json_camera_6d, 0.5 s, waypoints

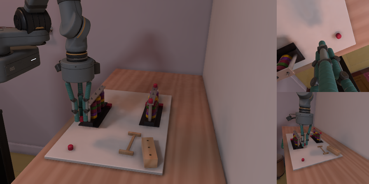R -193 84 827, -2 93 37, 15 37 -92, 16. Base. Camera 504, 3 -93 -38
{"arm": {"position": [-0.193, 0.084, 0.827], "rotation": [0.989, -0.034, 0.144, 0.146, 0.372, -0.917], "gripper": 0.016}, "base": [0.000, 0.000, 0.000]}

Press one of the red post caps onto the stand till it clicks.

{"arm": {"position": [-0.177, -0.005, 0.934], "rotation": [0.970, -0.067, 0.232, 0.240, 0.373, -0.896], "gripper": 0.000}, "base": [0.000, 0.000, 0.000]}
